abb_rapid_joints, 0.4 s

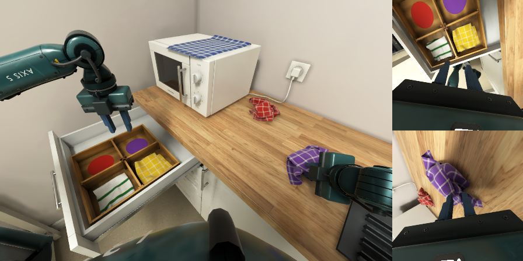R joints 93 81 -113 142 -148 67 -7, 407 -299 195, 66 -8 -74, -74 9 -67, 22. L joints 98 63 -83 114 -82 101 -113, 405 281 300, 0 1 -100, 27 -96 0, 37. Torso joints 409. Base. Head 8 42. Camera 112 12 584, 73 10 -67, 14 -99 0
T_ROB_R: MoveAbsJ [92.7,81.0,-112.6,141.7,-148.3,66.6,-7.1], vmax, fine, tool0;
T_ROB_R: g_MoveTo 22.0;
T_ROB_L: MoveAbsJ [97.6,63.2,-83.2,113.6,-81.5,101.2,-113.2], vmax, fine, tool0;
T_ROB_L: g_MoveTo 36.7;
Set_torso [409.5];
Set_base [0.0,0.0,0.0];
Set_head [8.1,42.1];

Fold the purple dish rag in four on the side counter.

T_ROB_R: MoveAbsJ [94.4,82.6,-111.7,142.1,-143.1,66.7,-11.5], vmax, fine, tool0;
Set_base [0.0,0.1,0.0];
Set_head [8.2,42.0];
